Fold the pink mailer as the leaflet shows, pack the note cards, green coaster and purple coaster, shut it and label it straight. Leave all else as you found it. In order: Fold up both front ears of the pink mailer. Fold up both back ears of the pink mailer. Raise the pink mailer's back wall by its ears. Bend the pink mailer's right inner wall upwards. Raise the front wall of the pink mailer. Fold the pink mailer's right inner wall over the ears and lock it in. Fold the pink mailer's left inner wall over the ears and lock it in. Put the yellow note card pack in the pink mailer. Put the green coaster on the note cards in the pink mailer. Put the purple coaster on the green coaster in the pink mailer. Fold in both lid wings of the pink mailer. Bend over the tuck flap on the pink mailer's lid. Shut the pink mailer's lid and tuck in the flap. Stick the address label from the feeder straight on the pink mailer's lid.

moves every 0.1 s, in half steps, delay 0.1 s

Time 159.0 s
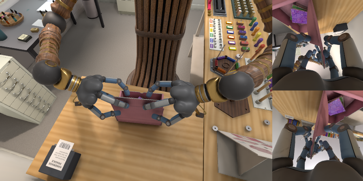C559 R476628313578562491541460582066t500458678i544500679m499543679r458500679e387601417 L507628309422562511520540411066t500543679i544500679m500457679r457501679e643599366

hold
Ri497500499
Rt500501500i499500499m501498500r501500500 Lt500497500i499500500m500502500
R499504502504504500500t500507500i499499500m501492500r499500500e498494495 L500502500504496500500t500491500m500508500
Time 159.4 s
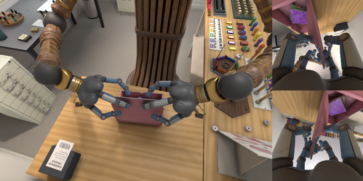C559 R476628313578561490541460582065t500458678i544501679m500543679r458499679e387601418 L507628309422562510520540410065t500542679i544500679m500457679r457501679e643599367

R498510499510508497500t500511500i500499500m500488500 L501510498511492500500t500487500m500512500
R497516497515512495500t500511500m500488500 L502518496514488502500t500487500i500501500m500512500
R496520494517516494500t500511500m500488500 L502522494519484501500t500487500i500501500m500513500
R496522494517516494500t500511500m500488500 L500520494521484502500t500494500m500513500
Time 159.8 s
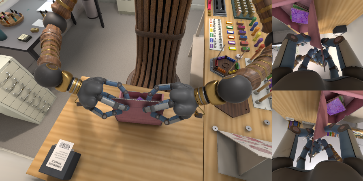C559 R476632312579560490547450573039t500471679i544501679m500529679r457499679e388602418 L508631308421560510527549417036t500526680i544499679m500471679r457500679e642602368

R495518496517514494500t500501499i495499499m500497498r504501499 L500518496517486500500t500496497i491501497m500506496r508500497e495508502
R499512497510510496500t500499498i491499498m500497496r508501498 L501512498511492500500t500487491i472500488m500520486r526500489
R500504500t500503498i487499497m500494496r512500497 L502504501504496500500t500476484i458500478m500532475r540500479
Ri490499498m500495499r509500499 Lt500475483i462501478m500531476r536500478
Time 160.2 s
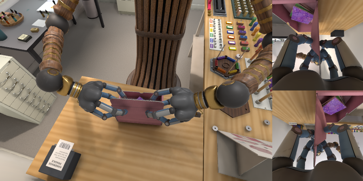C559 R475635311580558489550443565028t500475677i538500678m500522676r464500677e389603419 L507635307420559510532557424007t500516674i526498673m497489670r482500669e641603369

Rm500496499r505500499 L501496503i474503484m505523483r518500489
Rt500504498i495500498m500497499r503500499 Lt500485490i479504488m503519487r509497495
Rt500506498i493499498m500496499r504500499 Lt500489493i486504492m503513491r502497499
Ri492500501m500508500r504500499
